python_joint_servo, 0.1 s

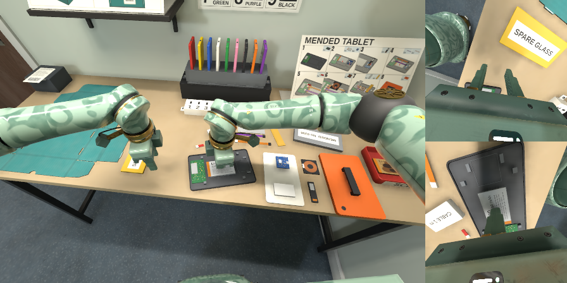R joints 85 19 -100 94 -132 92 136, 459 -53 29, 1 0 -100, -100 -7 -1, 0. L joints 84 37 -91 104 -134 100 131, 465 149 71, 1 -1 -100, 100 6 1, 40. Torso joints 307. Base. Head -4 52. Camera 154 -6 536, 62 -5 -78, -7 -100 0
right.servo_j([1.481, 0.340, -1.741, 1.634, -2.296, 1.599, 2.367])
right.gripper.move(0.000)
left.servo_j([1.468, 0.643, -1.592, 1.819, -2.346, 1.737, 2.291])
left.gripper.move(0.040)
torso.move(0.307)
base.move(0.000, 0.000, 0.000)
head.move(-0.074, 0.899)

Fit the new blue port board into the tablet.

right.servo_j([1.503, 0.352, -1.734, 1.655, -2.284, 1.618, 2.362])
right.gripper.move(0.040)
head.move(-0.073, 0.900)
